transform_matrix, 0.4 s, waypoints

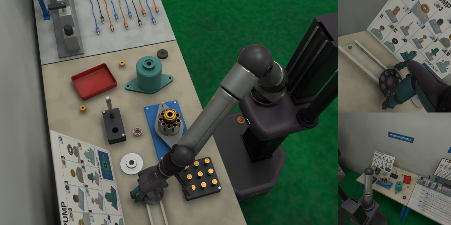R 612 267 875, 0 0 -100, 99 15 0, 96, tips 15 -12 123, 24 105 125, 6 106 126, -10 41 66, -22 39 60. Base. Camera 686 576 2022, -17 -46 -87, -96 28 4
matrix: -0.149 0.989 0.004 0.612 0.989 0.149 -0.003 0.267 -0.003 0.003 -1.000 0.875; gripper: 0.096; thumb: 0.015 -0.012 0.123; index: 0.024 0.105 0.125; middle: 0.006 0.106 0.126; ring: -0.010 0.041 0.066; little: -0.022 0.039 0.060
base: 0.000 0.000 0.000

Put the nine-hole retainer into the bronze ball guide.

matrix: -0.150 0.989 0.004 0.612 0.989 0.150 -0.003 0.268 -0.004 0.003 -1.000 0.875; gripper: 0.083; thumb: 0.015 -0.002 0.124; index: 0.023 0.096 0.126; middle: 0.006 0.098 0.126; little: -0.021 0.039 0.060
